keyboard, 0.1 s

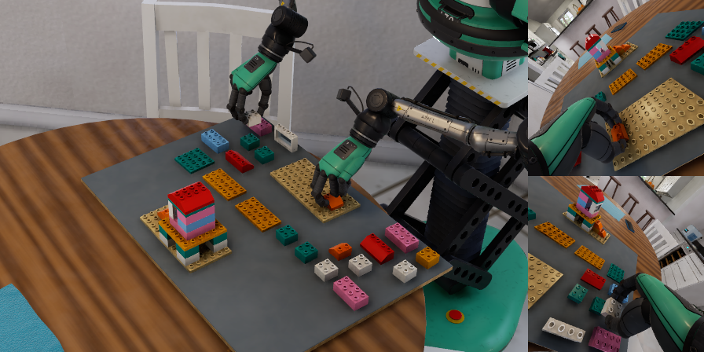R -18 1075 1589, 0 100 0, -85 0 -53, 27, tips 15 26 124, 23 68 125, 6 68 126, -10 43 56, -22 42 51. L 149 1123 1365, -1 100 -1, 82 1 58, 27, tips 15 -26 124, 23 -68 125, 6 -68 123, -10 -43 56, -22 -42 51. Base. Camera 1162, 1 62 79, 100 -1 0

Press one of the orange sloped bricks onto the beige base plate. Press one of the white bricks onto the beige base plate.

R> x15 L> r1 index 0 -1 0
